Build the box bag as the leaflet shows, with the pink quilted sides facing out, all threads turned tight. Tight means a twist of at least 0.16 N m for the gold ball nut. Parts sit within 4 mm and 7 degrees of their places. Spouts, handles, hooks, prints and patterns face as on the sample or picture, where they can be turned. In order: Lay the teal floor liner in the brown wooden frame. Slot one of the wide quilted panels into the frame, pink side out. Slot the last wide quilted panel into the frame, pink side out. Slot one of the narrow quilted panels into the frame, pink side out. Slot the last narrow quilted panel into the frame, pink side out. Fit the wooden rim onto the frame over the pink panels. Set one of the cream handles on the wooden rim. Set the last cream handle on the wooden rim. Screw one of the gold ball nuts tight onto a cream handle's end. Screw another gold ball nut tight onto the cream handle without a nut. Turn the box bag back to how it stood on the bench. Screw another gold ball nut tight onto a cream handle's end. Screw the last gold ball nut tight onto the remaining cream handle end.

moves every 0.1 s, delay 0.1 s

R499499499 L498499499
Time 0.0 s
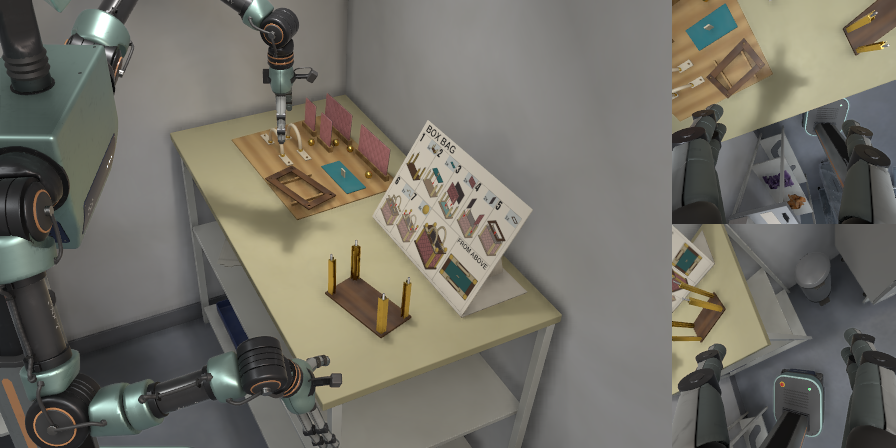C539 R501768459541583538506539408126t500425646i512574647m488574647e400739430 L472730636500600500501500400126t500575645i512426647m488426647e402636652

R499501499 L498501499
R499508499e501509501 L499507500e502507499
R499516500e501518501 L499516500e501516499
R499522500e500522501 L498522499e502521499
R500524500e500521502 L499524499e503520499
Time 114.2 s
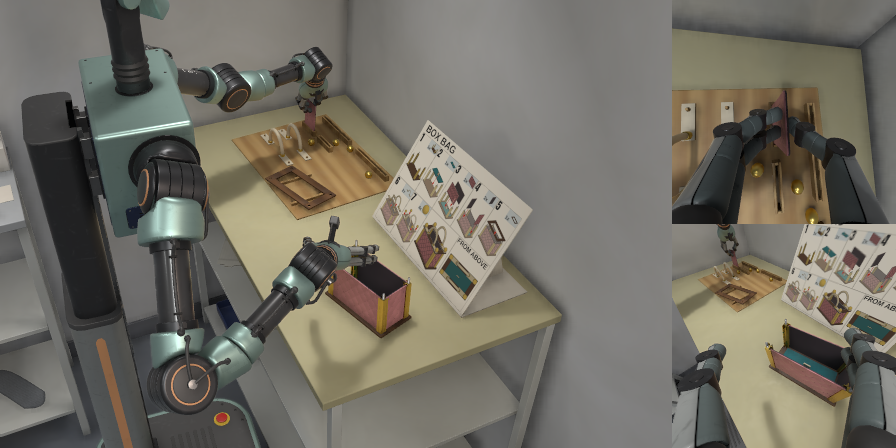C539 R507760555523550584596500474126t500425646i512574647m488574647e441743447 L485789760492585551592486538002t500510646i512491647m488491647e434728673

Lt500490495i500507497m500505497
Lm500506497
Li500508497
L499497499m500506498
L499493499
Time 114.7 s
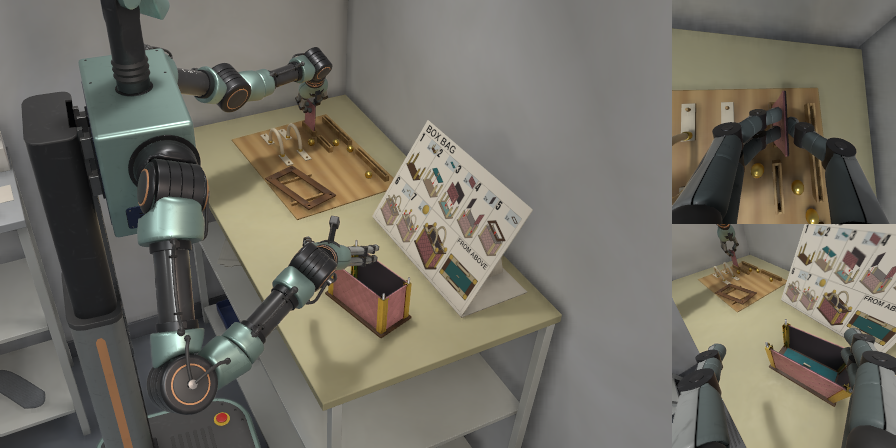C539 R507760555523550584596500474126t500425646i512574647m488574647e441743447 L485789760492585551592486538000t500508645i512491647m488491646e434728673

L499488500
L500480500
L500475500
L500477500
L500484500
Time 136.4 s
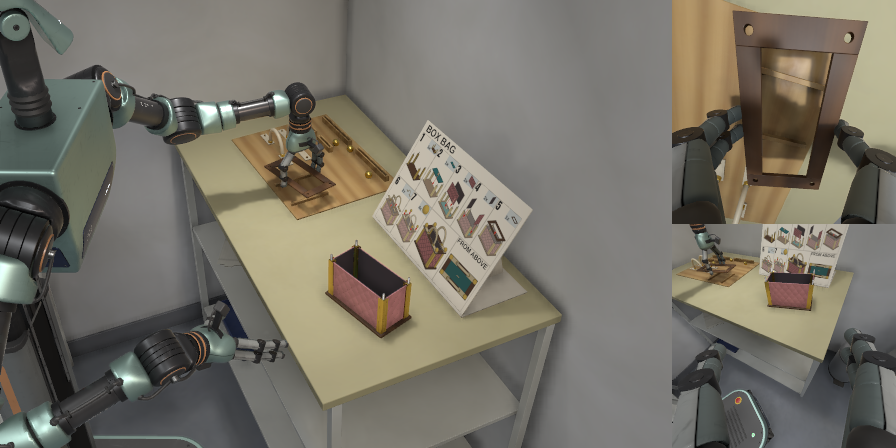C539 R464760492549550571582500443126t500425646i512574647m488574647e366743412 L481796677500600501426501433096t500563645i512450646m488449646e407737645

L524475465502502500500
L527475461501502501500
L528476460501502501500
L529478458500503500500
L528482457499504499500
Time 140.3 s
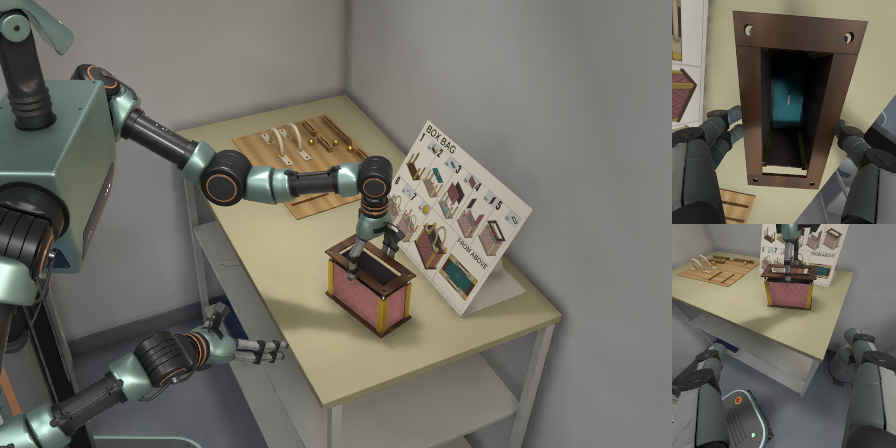C539 R464760491549550571582500443126t500425646i512574647m488574647e366743412 L525779566501600502427502432096t500563645i512450646m488449646e446729575

hold
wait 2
L499501500
L498504500
L498505500
L498505500
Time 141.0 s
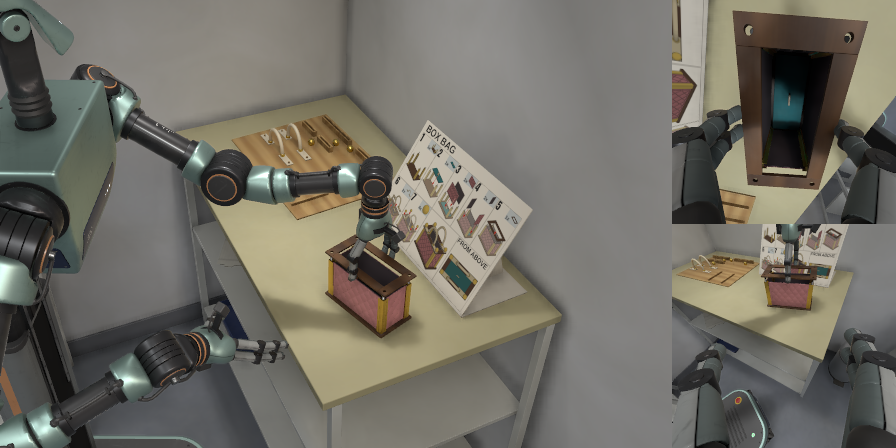C539 R464760491549550571582500443126t500425646i512574647m488574647e366743412 L525780566501600502427502432096t500563645i512450646m488449646e446729575

hold
L499500501
hold
hold
L498502501
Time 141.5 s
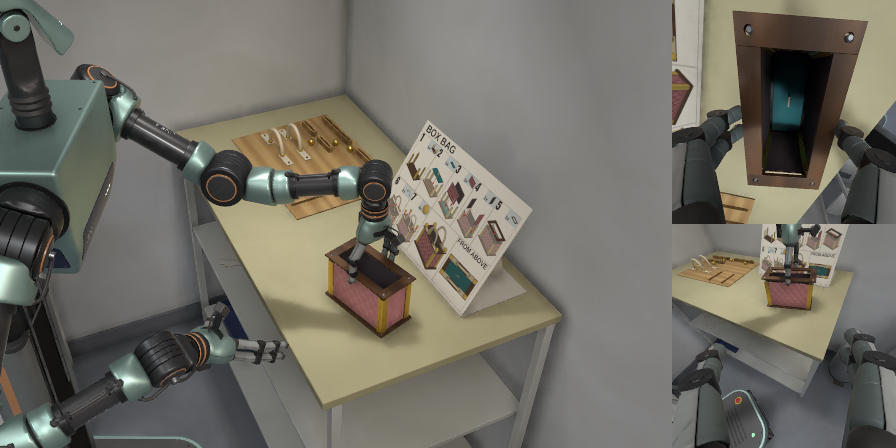C539 R464760491549550571582500443126t500425646i512574647m488574647e366743412 L525782566501600502427502432096t500563645i512450646m488449646e445729575

L498505501
L498507501
L499505501
L499503501
hold
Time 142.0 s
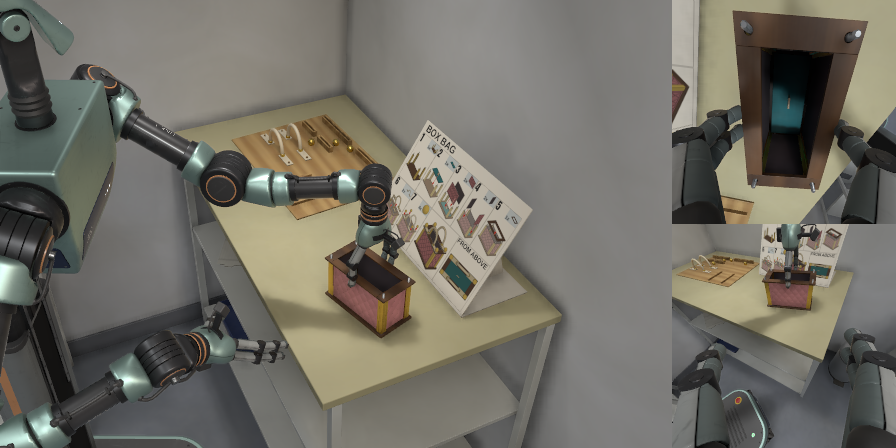C539 R464760491549550571582500443126t500425646i512574647m488574647e366743412 L525784566501600502427502432096t500563645i512450646m488449646e445729575

hold
Lt500493501i500506500m500506500
Lt500500501i500500501m500500501
Lt500501500i500498500m500498500
Lt500502500i500497500m500497500
Lt500503500i500496500m500496500
Lt500506500i500490500m500490500
Li500488500m500488500
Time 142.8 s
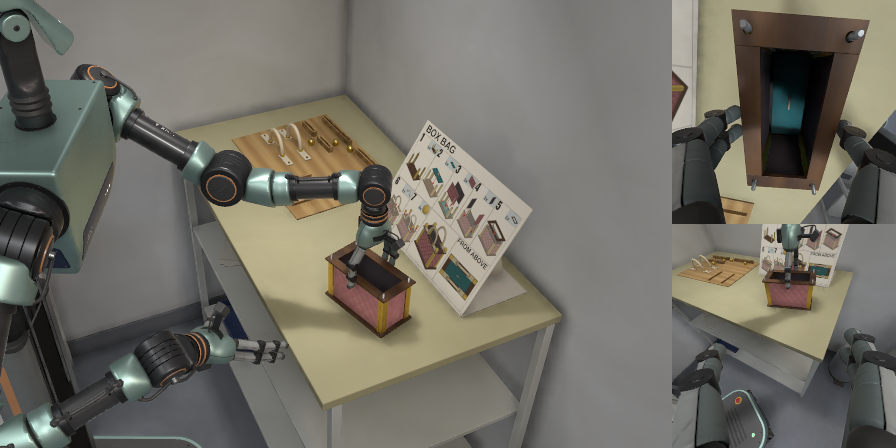C539 R464760491549550571582501443126t500425646i512574647m488574647e366743412 L525785566501600502427502432104t500567645i512446647m488445647e445729575

Lt500500501
Lt500497501
hold
Lt500498500
hold
L498497501
L498493501
L499486501
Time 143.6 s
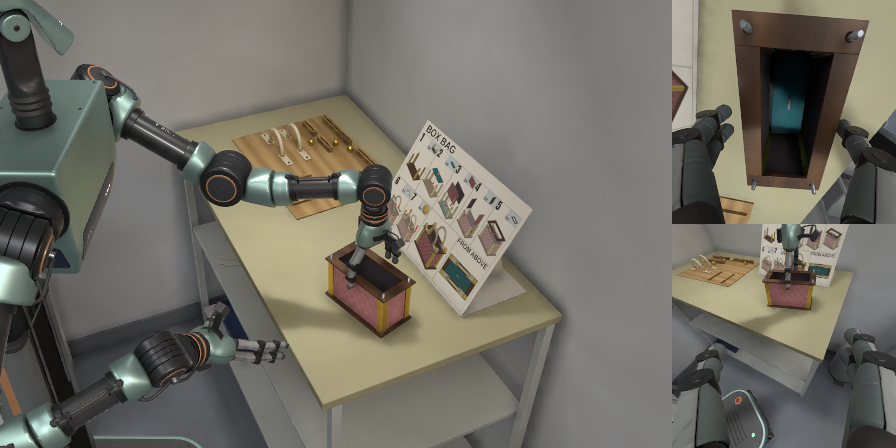C539 R464760491549550571582500443126t500425646i512574647m488574647e366743412 L525784566501600502427502432114t500566645i512435647m488435647e445729575

L499479501
L499477501
L498482501
L498490501
L499495501
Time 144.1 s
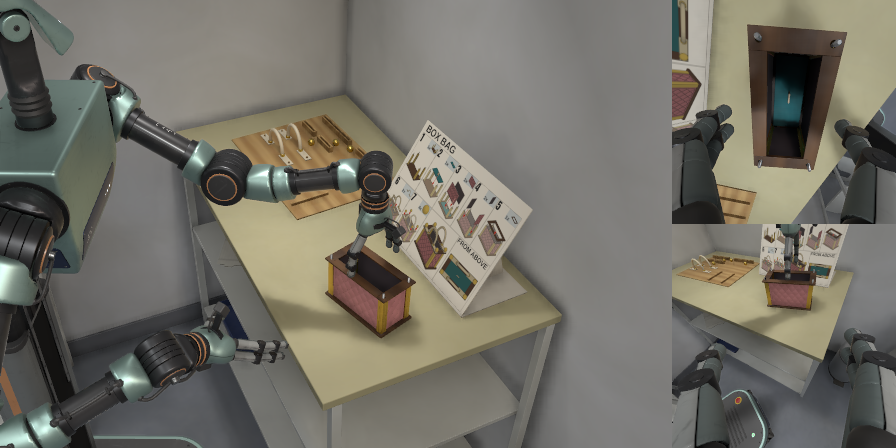C539 R464760491549550571582500443126t500425646i512574647m488574647e366743412 L525776566501600502427502432114t500566645i512435647m488435647e446728575

hold
hold
hold
hold
L497498506498501499500t500496500i500504500m500504500
L495496514497503498500t500488500i500512500m500512500
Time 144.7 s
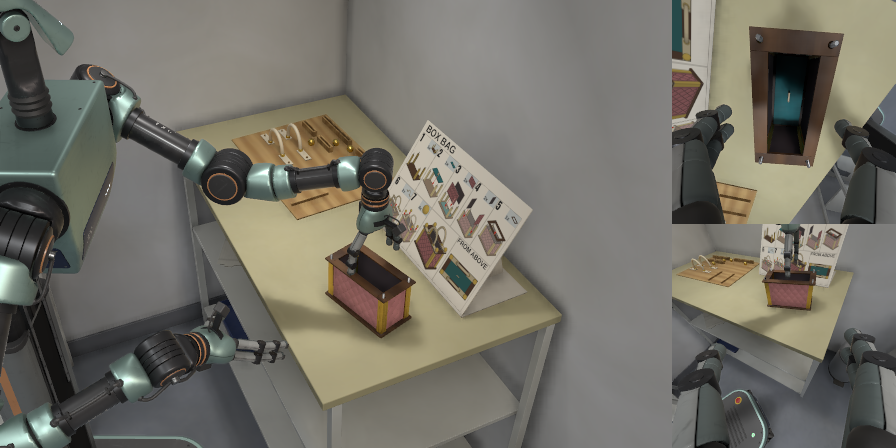C539 R464760491549550571582501443126t500425646i512574647m488574647e366743412 L525774567502600501426502432113t500566645i512436647m488435647e446729575

L490493527495507496500i500512500
L487491538492510493500t500491500i500512500m500511500
L483491547490513492500t500495500i500512500m500512500
L481494550489514492500t500496500i500512500m500512500
L481501548489514494500t500494500i500512500m500512500
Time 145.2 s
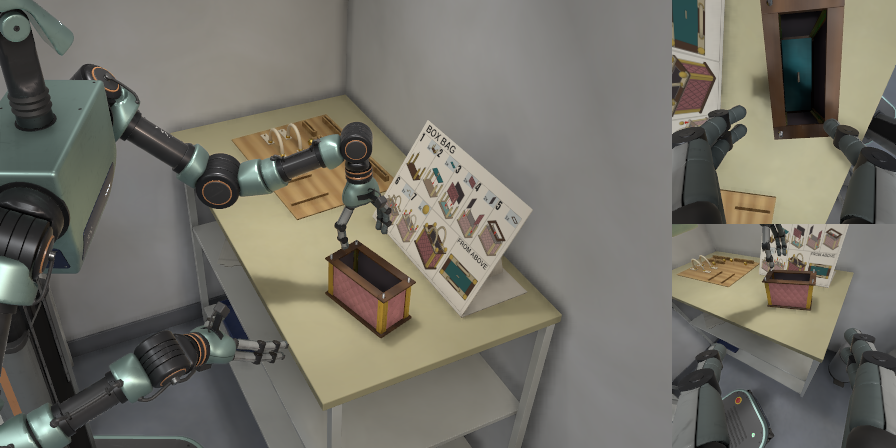C539 R464760491549550571582501443126t500425646i512574647m488574647e366743412 L520771584512599488416503445084t500553646i512453647m488452647e439739587

L484507541489513497500t500492500i500512500m500512500
L489507529491509498500t500491500i500512500m500512500
L492505517495505499500t500491500i500512500m500512500
L495502507498503500500t500491500i500512500m500512500
Lt500489500i500511500m500512500
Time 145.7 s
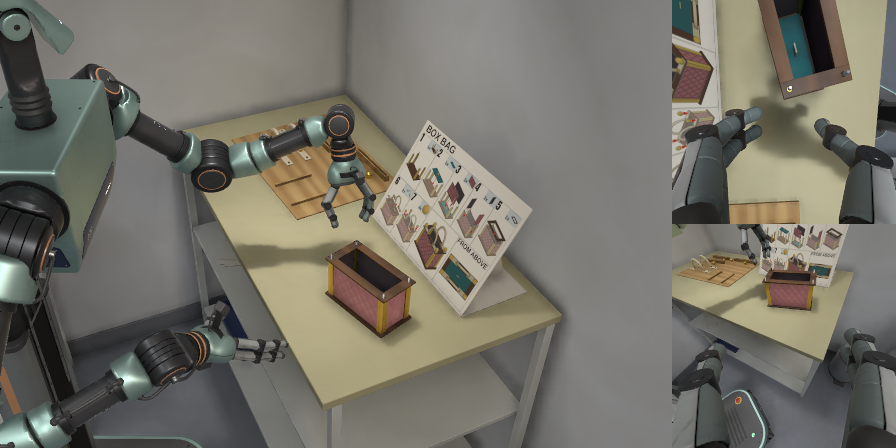C539 R464760492549550571582500443126t500425646i512574647m488574647e366743412 L513774600513595471408500460052t500540646i512472647m488471647e431744609

Lt500488500i500505500m500505500
Lt500488500i500504500m500505500
Lt500488500
Lt500493498i500508498m500508498
Lt500497500i500501500m500501500
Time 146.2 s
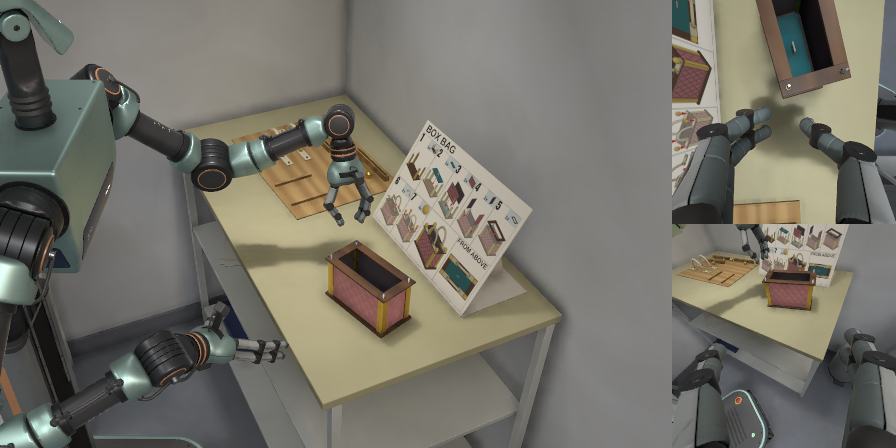C539 R464760492549550571582500443126t500425646i512574647m488574647e366743412 L513774600512595471408500461028t500524646i512479647m488479647e431744609

Lt500493498i500505499m500505499 B503504506
Lt500500501i500498501m500498501 B510513518
Lt500499501 B518523534
B525533548
B530541559
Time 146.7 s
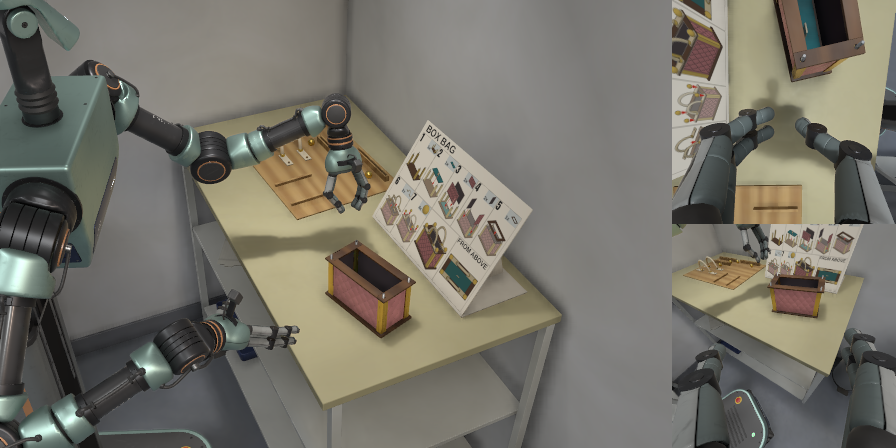C539 R470760504544549575586501449126t500425646i512574647m488574647e376743418 L512773615515595473411501454023t500521645i512481647m488481647e431744618

Lm500499500 B534548567
B536551572
B535549571
B533548570
B530543562
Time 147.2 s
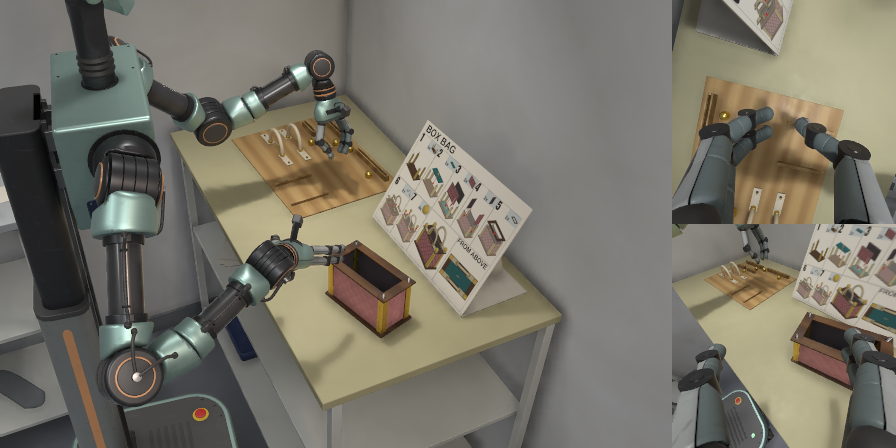C539 R490760561524550583596501472126t500425646i512574647m488574647e418743450 L502774680521595476426500433023t500521646i512481647m488480647e422744658

B525535551
B519527540
B512517525
B505506509
hold
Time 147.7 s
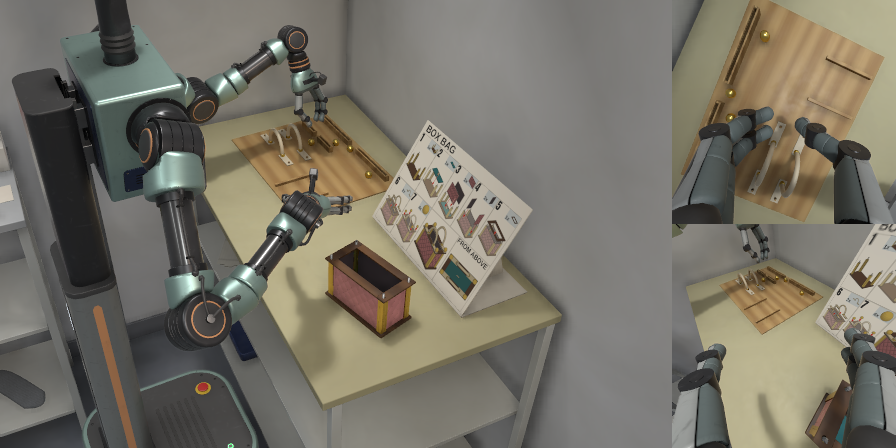C539 R493760597511550586599500487126t500425646i512574647m488574647e443742479 L487774716525595479436500423023t500521646i512481647m488480647e410744685

hold
hold
hold
hold
hold
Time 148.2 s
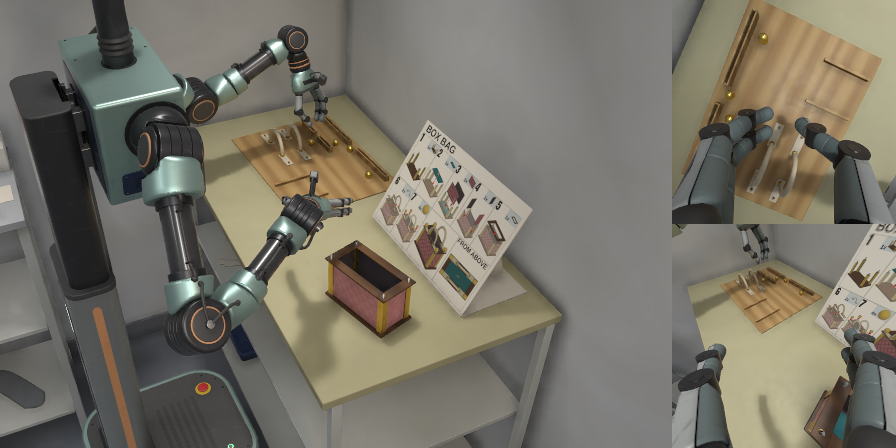C539 R494760595511550586599500487126t500425646i512574647m488574647e443743479 L488774714524595480436500423023t500521646i512481647m488480647e410744685

hold
hold
hold
L495501503499501499500
L490503508498503498500
